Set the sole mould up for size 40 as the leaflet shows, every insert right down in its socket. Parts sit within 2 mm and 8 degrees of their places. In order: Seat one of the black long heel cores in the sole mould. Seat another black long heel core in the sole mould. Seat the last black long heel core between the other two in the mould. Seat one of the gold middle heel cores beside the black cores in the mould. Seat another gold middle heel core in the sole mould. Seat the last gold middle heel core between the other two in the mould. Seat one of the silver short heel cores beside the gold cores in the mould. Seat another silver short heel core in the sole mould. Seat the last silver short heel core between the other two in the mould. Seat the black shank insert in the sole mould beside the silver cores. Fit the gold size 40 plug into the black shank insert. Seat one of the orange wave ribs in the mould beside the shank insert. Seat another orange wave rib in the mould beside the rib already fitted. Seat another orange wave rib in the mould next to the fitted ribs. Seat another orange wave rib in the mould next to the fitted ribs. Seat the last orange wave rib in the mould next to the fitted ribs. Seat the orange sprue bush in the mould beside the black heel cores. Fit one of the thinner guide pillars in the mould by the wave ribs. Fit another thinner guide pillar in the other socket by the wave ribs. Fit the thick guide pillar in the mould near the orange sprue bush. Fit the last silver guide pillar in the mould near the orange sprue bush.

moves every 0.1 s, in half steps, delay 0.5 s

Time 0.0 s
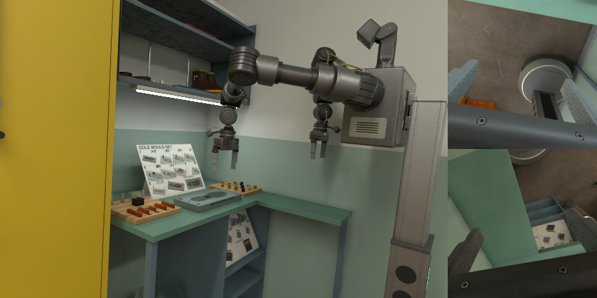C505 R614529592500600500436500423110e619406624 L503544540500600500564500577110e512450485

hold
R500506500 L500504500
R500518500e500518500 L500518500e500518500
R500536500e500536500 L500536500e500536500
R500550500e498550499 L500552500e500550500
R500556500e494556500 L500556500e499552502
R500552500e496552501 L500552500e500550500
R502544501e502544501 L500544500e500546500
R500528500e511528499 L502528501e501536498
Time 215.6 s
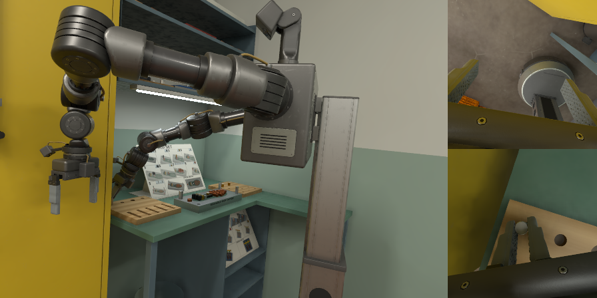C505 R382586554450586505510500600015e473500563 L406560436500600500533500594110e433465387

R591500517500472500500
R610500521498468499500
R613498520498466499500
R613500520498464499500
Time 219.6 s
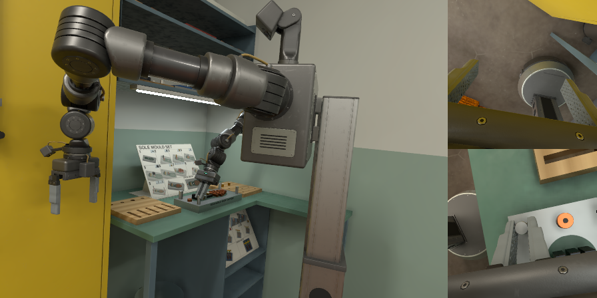C505 R477584570470586459419500559015e533488635 L406560436500600500533500594110e433465387

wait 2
R500486500
R502470501
R512460503
R526464511500500500503
R550478522
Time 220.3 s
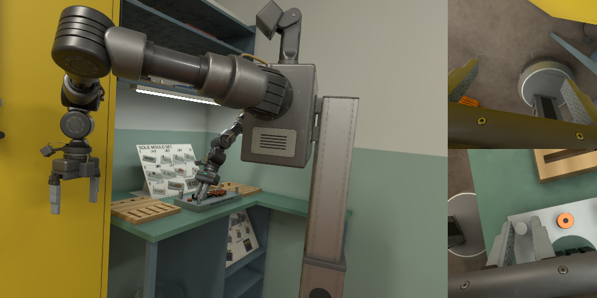C505 R477585570470586459419500559023e533488635 L406560436500600500533500594110e433465387

R569490534500500500512
R582500540e601506516
R586500541500500500509e609504512
R586498541e607498505
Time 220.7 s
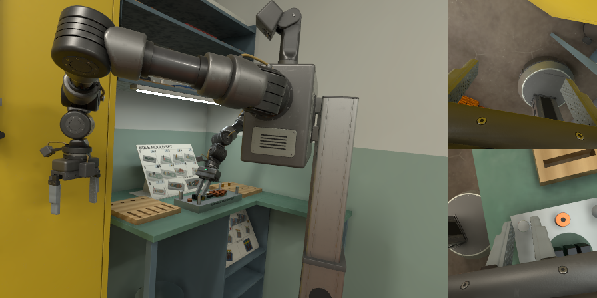C505 R478579571470586459419500559023e535485636 L406560436500600500533500594110e433465387

R582496540500500500506e603486502
R581494537e601486495
R583490538e609488489
R585488539
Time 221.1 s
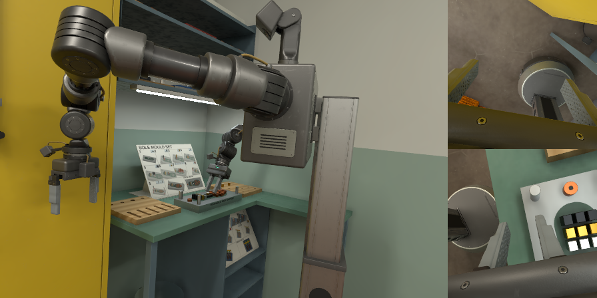C505 R491577577470586459419500559042e550484639 L406560436500600500533500594110e433465387

R584488541
R584490541
R582488540
R582490540
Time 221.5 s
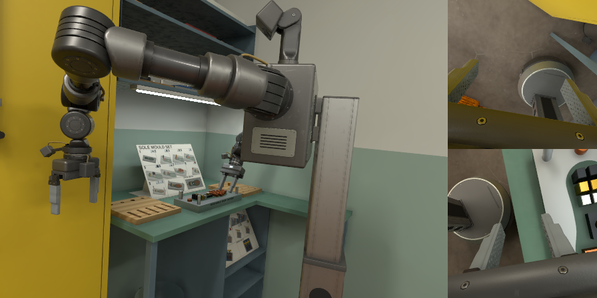C505 R508576585470586459419499559050e571482640 L406560436500600500533500594110e433465387

R579490537
R562492530
R540494520
R518498509
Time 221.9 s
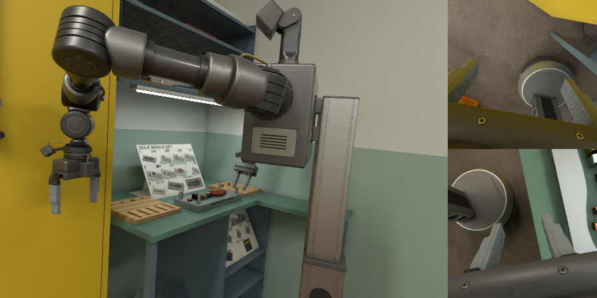C505 R525574594470586459419499559050e594481635 L406560436500600500533500594110e433465387

hold
hold
hold
hold
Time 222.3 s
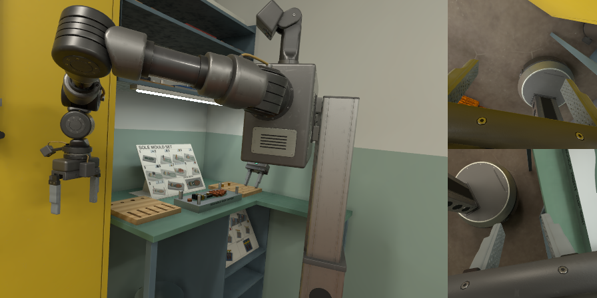C505 R539572600470586459419499559050e612479627 L406560436500600500533500594110e433465387

hold
hold
hold
hold
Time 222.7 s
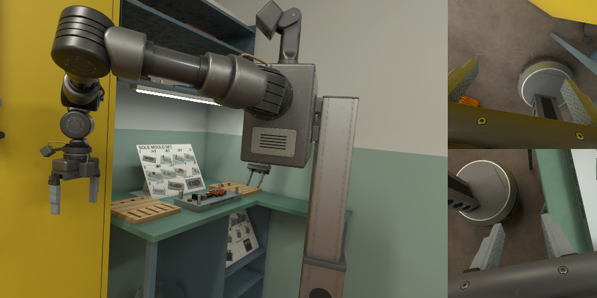C505 R540572601470586459419500559050e614479626 L406560436500600500533500594110e433465387

hold
hold
hold
hold
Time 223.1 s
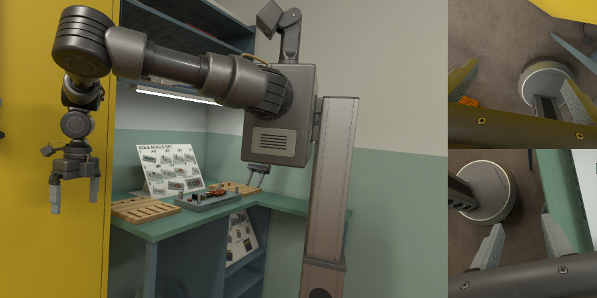C505 R540572601470586459419500559050e614479626 L406560436500600500533500594110e433465387

hold
hold
hold
hold
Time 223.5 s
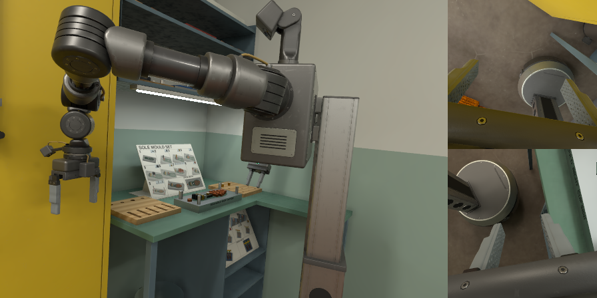C505 R540572601470586459419500559050e614479626 L406560436500600500533500594110e433465387

done
